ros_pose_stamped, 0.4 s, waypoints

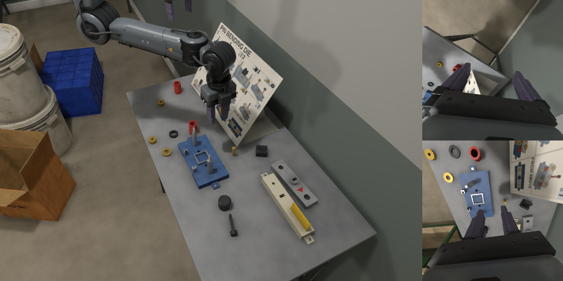R 429 -301 193, 0 0 -100, 74 67 0, 37. L 151 220 255, 0 0 -100, 48 88 0, 94. Base. Camera 552 -925 818, -15 63 -76, 98 22 -1
right_pose: {position: {x: 0.4286, y: -0.3011, z: 0.1931}, orientation: {x: -0.408, y: -0.913, z: 0.002, w: 0.001}}
right_gripper: {position: 0.0372}
left_pose: {position: {x: 0.1508, y: 0.2196, z: 0.2554}, orientation: {x: -0.246, y: -0.969, z: 0.001, w: 0.000}}
left_gripper: {position: 0.0940}
base: {forward: 0.0000, left: 0.0000, turn_left: 0.000}

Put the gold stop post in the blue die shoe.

right_pose: {position: {x: 0.4283, y: -0.3008, z: 0.1930}, orientation: {x: -0.408, y: -0.913, z: 0.001, w: 0.000}}
left_pose: {position: {x: 0.1508, y: 0.2203, z: 0.2552}, orientation: {x: -0.246, y: -0.969, z: 0.000, w: 0.001}}
base: {forward: 0.0084, left: 0.0119, turn_left: 0.154}
